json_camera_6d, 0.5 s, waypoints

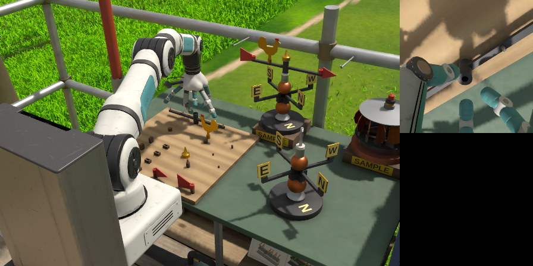R -18 -99 1661, 5 84 54, 57 -47 67, 36, tips 0 -26 147, 112 -37 129, 15 21 146, -16 21 147, -112 -36 129. Base. Camera 901, -5 -84 -54
{"arm": {"position": [-0.018, -0.099, 1.661], "rotation": [-0.819, -0.271, 0.505, 0.571, -0.469, 0.674], "gripper": 0.036, "thumb": [0.000, -0.026, 0.147], "index": [0.112, -0.037, 0.129], "middle": [0.015, 0.021, 0.146], "ring": [-0.016, 0.021, 0.147], "little": [-0.112, -0.036, 0.129]}, "base": [0.000, 0.000, 0.000]}

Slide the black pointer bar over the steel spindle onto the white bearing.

{"arm": {"position": [-0.016, -0.073, 1.675], "rotation": [-0.819, -0.272, 0.505, 0.571, -0.470, 0.673], "gripper": 0.036, "thumb": [0.000, -0.026, 0.147], "index": [0.112, -0.037, 0.129], "middle": [0.016, 0.021, 0.146], "ring": [-0.016, 0.021, 0.147], "little": [-0.112, -0.037, 0.129]}, "base": [0.000, 0.000, 0.000]}
